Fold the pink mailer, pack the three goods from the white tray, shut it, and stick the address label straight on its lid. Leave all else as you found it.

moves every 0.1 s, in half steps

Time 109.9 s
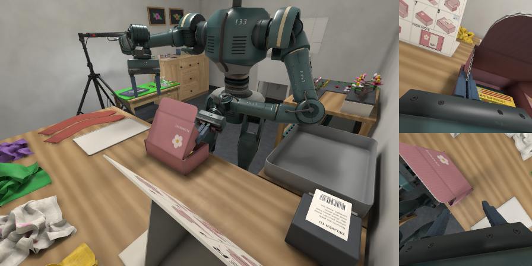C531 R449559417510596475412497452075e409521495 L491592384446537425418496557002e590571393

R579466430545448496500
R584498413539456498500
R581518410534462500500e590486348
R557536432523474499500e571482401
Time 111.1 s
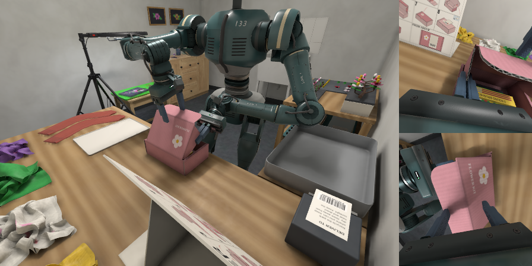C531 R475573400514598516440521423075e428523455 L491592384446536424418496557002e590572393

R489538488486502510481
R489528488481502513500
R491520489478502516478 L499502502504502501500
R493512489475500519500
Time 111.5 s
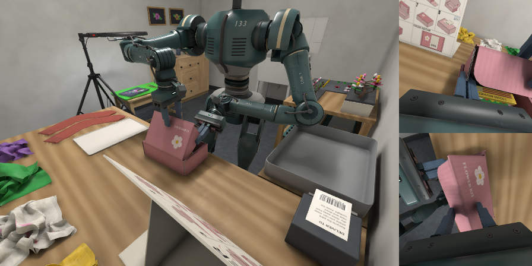C531 R473580398504600503438505422045e427524457 L491592383447537424418498557002e590572393

R495510494475500519490
R500508500480502517484
R501508503486502510500
R503506503494500505500
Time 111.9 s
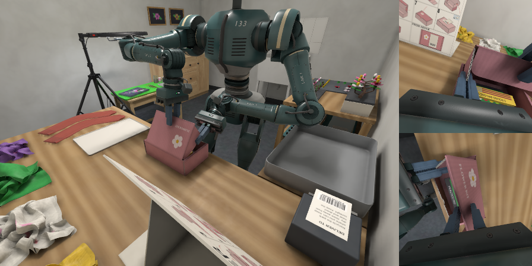C531 R473581397492599488438486423024e425523458 L492592384445537425418496557002e590572393

hold
R501506503500500500500
hold
L499500497500500500524
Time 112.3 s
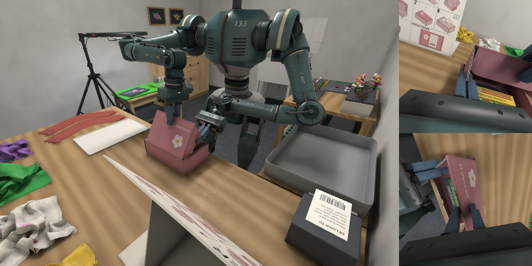C531 R473581398491599487438484423024e425523458 L492593384445537425418496558002e591572393

hold
hold
L500500500503500499500
hold
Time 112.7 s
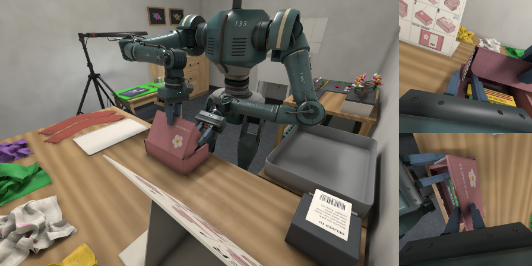C531 R473581398491599487438484423024e425523458 L492593384445538425418496558026e590572393

L508510513
L523528533
L536528524
L541512490498502499504
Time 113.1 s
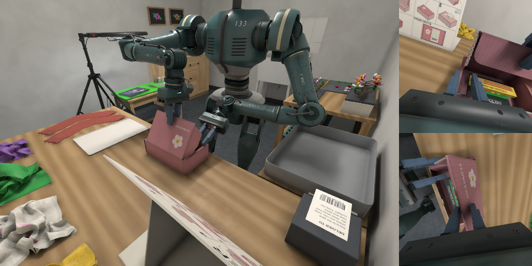C531 R473581398491599487438484423024e425523458 L496597388446538425418496558026e594574395

R505510506494500505500 L550498461498510493500e562454469
R509518511485500514500 L564492445499516485500e581428456
R513530519474500523500 L564488445501524471500e582410454
R516542522463500532500 L554484454506532456500
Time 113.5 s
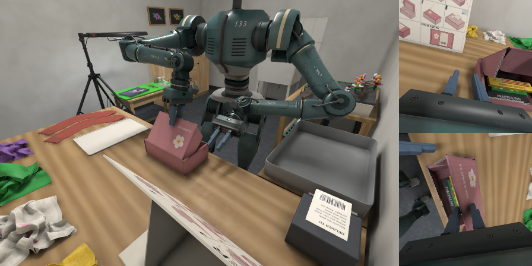C531 R474583399483596479440473425023e425524459 L507596379443542430424504565030e610560388

R514550521456500534500 L546482462509538446500
R513552519455500536500 L541480463509540444500
R510546514458500533500 L541480463507540444500
R508538509466500527509 L543482463507540444500
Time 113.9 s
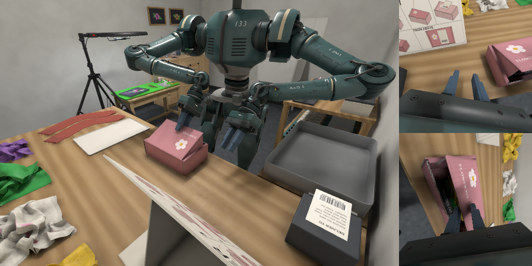C531 R477593404460577450452436440024e431533454 L517592370447568449451525584030e620538381

R508524509492500504500 L553484464504540447500
R510506514528500477518 L565486466498542453500
R508496513550500461500e465466525 L582492465489544463500
R510496514554500456504e469470524 L599496464482546471500
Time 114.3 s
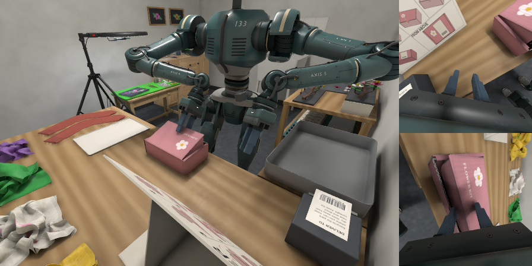C531 R479596406462580453450440438042e430533456 L530588362463585463491537593030e627526382

R511502512551500457500 L610498464476546476500
R512510510546500462500 L610496464475546480500
R508516509540500467500 L608498463475546480500
R505522506534498473500 L609498461473546479500
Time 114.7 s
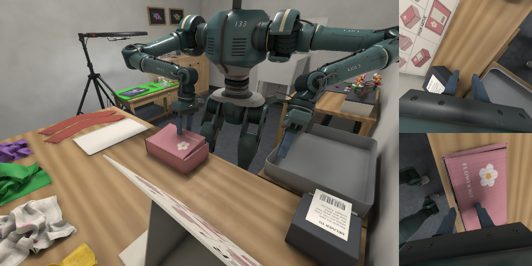C531 R481597408493599490438487423045e426532459 L558587353465585460534551579030e645517398

R503524505522498482500 L601508452475536486500
R501522503509500492500 L588522440477524495500
R499502502 L567528441480512502500
R497474503502500501460 L544524455486504506500
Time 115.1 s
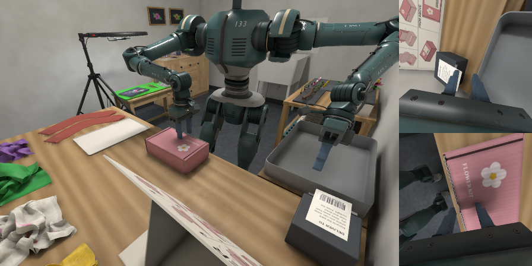C531 R481600409501600500438501422045e427534460 L577591341461580453551560561030e651512408

R472456504502500501460 L524516472492502506500
R437454505500500500460 L511510485497500503500
R408462511500500500466 L504502493
R395474515e457468564 L501500498
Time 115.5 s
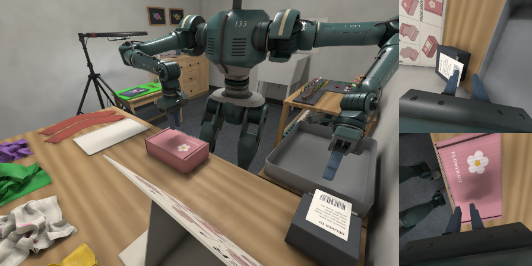C531 R469591410501600500438501422016e420529467 L580594337459577451550564558030e651512408

R387480512e463472564
R387480512 Le502504501
R404484512
R430488509
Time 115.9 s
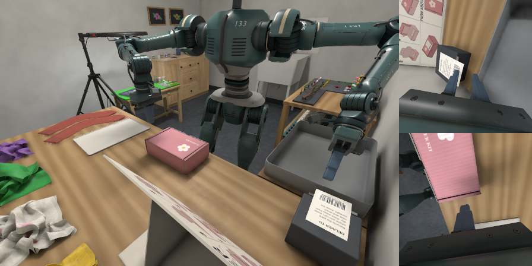C531 R446587413501600500438501422000e413524480 L580594337459577451550564558030e651512408

R458492506
R480496502
R492500499
hold
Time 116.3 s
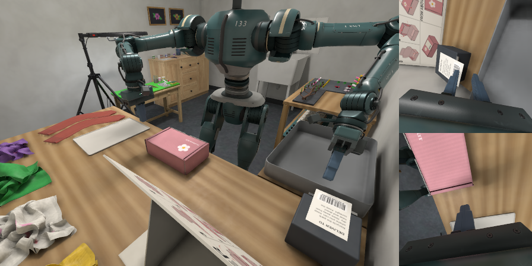C531 R440585413501600500438501421000e412523483 L581594337459577451550564559030e651512408

R500500500
hold
hold
L495508488
L491520470498500499500
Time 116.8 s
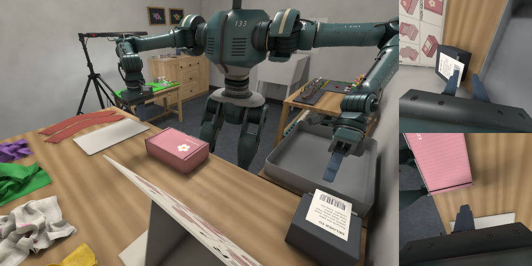C531 R440585413501600500438501422000e412523483 L580594336459577451550564559030e650513407

L486526464
L481526467
L479516472
L481506475500500500497
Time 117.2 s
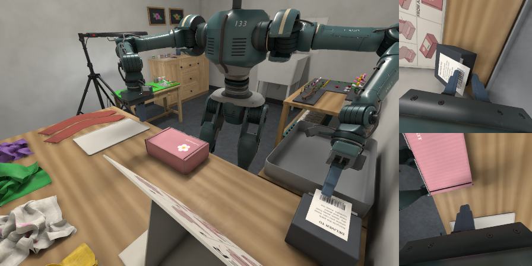C531 R440585413501600500438501422000e412523483 L576599329459577450550564558030e646517400

L486492483500500500497
L492480491
L497474497500500500489
L499478497
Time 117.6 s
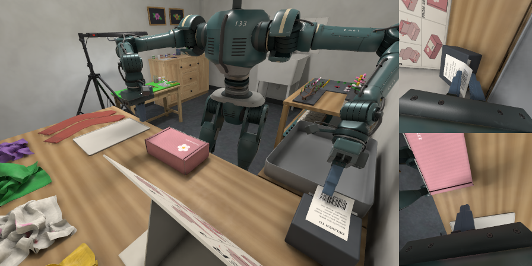C531 R440585413501600500438501422000e412523483 L574595327459577450550564558016e645517399

L499488497
hold
L500498500
L500500500500500500484
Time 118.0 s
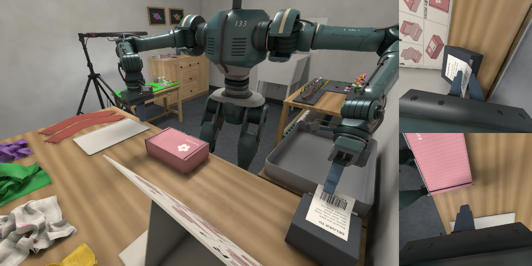C531 R440585413501600500438501422000e412523483 L574594326459577450550564558016e646517400

hold
hold
hold
hold
hold
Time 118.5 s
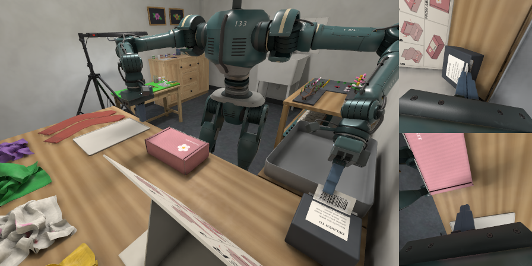C531 R440585413501600500438501422000e412523483 L574594326459576450550565558000e646517400

L502496501
L502490501
L501482503
L503476503
